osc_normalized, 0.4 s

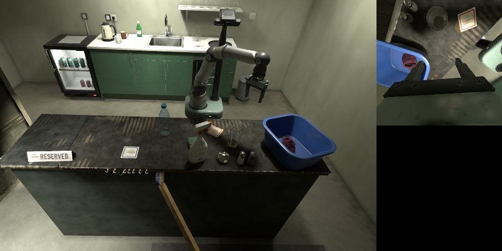R 484 294 309, 4 2 -100, -74 -67 -5, 82. Base. Camera 1522 -90 934, -77 1 -64, -2 100 4

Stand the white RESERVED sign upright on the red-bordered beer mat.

[0.000, 0.000, 0.000, 0.000, 0.000, 0.000, -0.49, 0.013, -0.430, -0.069]
